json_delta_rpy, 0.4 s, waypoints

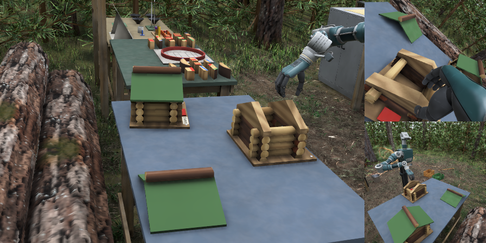R 433 -205 235, 0 -1 -100, 100 4 0, 50, tips 15 14 124, 21 79 125, 4 79 125, -13 79 121, -27 81 109. Base. Camera 1256 1206 789, -24 -88 -41, -97 24 4

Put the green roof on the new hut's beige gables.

{"arm": {"position": {"x": 0.0, "y": 0.1, "z": 11.3}, "rotation": {"roll": 0.0, "pitch": 0.1, "yaw": 0.0}, "thumb": {"thumb_x": 0.0, "thumb_y": 0.5, "thumb_z": -0.8}, "index": {"index_x": -0.1, "index_y": -0.3, "index_z": -0.2}, "middle": {"middle_x": 0.0, "middle_y": 0.1, "middle_z": -0.1}, "ring": {"ring_x": 0.1, "ring_y": -0.3, "ring_z": 0.0}, "little": {"little_x": -0.2, "little_y": -0.5, "little_z": 0.0}}}
